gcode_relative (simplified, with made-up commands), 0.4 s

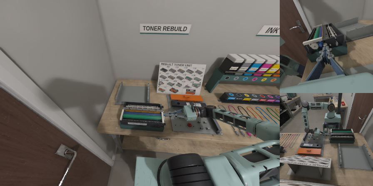R 396 -31 957, 0 96 -27, 100 0 0, 0. Base. Camera 1 142 1559, 71 6 -70, 8 -100 0

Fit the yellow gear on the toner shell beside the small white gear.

G91 G1 X1.0 Y-25.9 Z0.1 A-1.5 B0.3 C0.0 S26.0
